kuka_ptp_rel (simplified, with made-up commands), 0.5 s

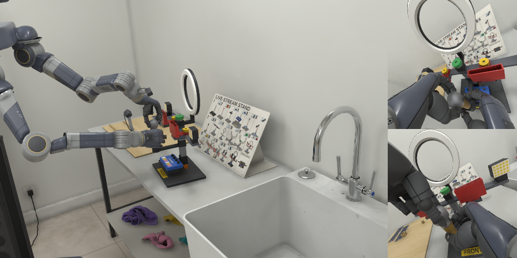R joints 23 39 -61 55 106 -30 -6, 610 33 202, -6 91 -42, 100 6 0, 17, tips 14 29 124, 19 62 126, 4 62 125, -12 57 121, -27 58 109. L joints -12 58 -40 53 -4 -102 86, 610 36 261, -1 0 -100, -64 -77 0, 34, tips 15 -22 124, 23 -71 125, 6 -71 124, -10 -40 63, -21 -39 57. Torso joints 744. Base. Camera 805 -1560 828, -2 93 -36, 100 -1 -8

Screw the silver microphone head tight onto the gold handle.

R: PTP_REL {A1 -0.01, A2 0.05, A3 0.08, A4 -0.10, A5 0.10, A6 -0.11, A7 -0.09}
R: GRIP(2.7)
L: PTP_REL {A1 19.91, A2 -8.54, A3 -5.37, A4 19.51, A5 21.93, A6 25.00, A7 -57.34}
L: GRIP(18.6)
L: SET_thumb({thumb_x 0.2, thumb_y -1.3, thumb_z -0.5})
L: SET_index({index_x -0.2, index_y 1.8, index_z -0.7})
L: SET_middle({middle_x 0.0, middle_y 1.8, middle_z 0.3})
L: SET_ring({ring_x 0.2, ring_y -0.3, ring_z -3.8})
L: SET_little({little_x -0.3, little_y -0.1, little_z -2.6})
